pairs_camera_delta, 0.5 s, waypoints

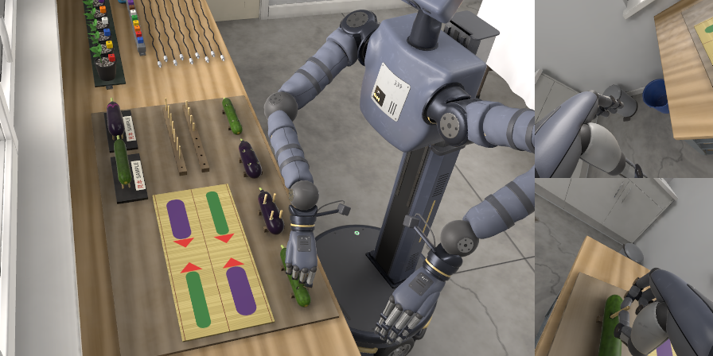R 94 259 1499, -6 77 63, 2 63 -77, 0, tips 18 38 105, 19 54 107, 6 45 63, -10 43 56, -22 42 51. L 280 296 1268, -6 72 69, 76 -41 51, 96, tips 15 12 123, 21 -106 124, 4 -106 125, -13 -107 122, -28 -104 102. Base. Camera 2042, 6 -72 -69

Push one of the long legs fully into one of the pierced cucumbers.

R: position x=+1 y=-10 z=-8 rotation rx=-0.4 ry=+0.1 rz=-0.2 grip=+5 thumb thumb_x=+0 thumb_y=-5 thumb_z=+0 index index_x=-1 index_y=+7 index_z=+0 middle middle_x=+0 middle_y=-1 middle_z=+7 ring ring_x=+1 ring_y=-3 ring_z=+3 little little_x=+1 little_y=-2 little_z=+5 | L: position x=-1 y=+0 z=+0 | base forward=+0 left=+0 turn_left=+0.0
